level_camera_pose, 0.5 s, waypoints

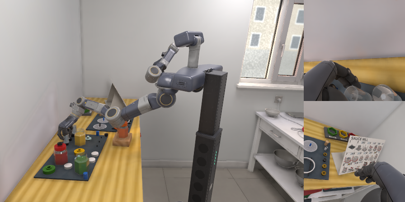R 63 337 1767, 0 100 0, -85 0 52, 96, tips 15 -12 123, 21 106 124, 4 106 125, -13 107 122, -28 104 102. L -499 674 1310, -1 100 0, 72 1 69, 26, tips 15 -25 124, 24 -66 125, 6 -67 125, -10 -41 64, -21 -39 58. Base. Camera 739, 2 30 95, 100 -6 0
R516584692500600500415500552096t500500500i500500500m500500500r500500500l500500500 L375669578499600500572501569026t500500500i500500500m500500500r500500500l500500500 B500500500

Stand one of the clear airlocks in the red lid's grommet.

L378661570499600499572501569011t504468488i497517495m499515494r500500494l500500495
